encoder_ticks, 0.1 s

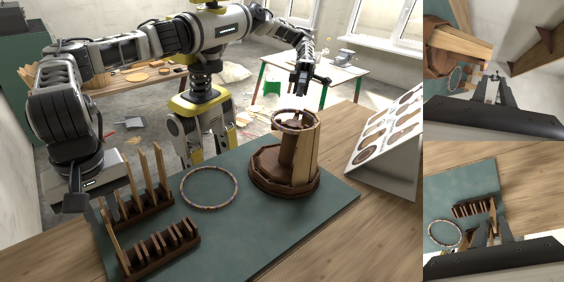R joints 111 83 -106 66 -89 95 -5, 373 -620 202, 0 0 -100, -22 -98 0, 24. L joints 42 61 -67 128 9 5 -39, 393 37 233, 40 -92 0, 0 0 100, 26. Torso joints 469. Base. Camera 702 -682 568, -57 57 -59, 72 70 -1
3307,2991,837,2797,1031,3124,1995,24,2525,2745,1283,3499,2151,2107,1607,26,469,0,0,2048

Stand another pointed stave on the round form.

3307,2991,836,2796,1031,3124,1995,0,2525,2745,1283,3499,2151,2107,1607,26,469,0,0,2048
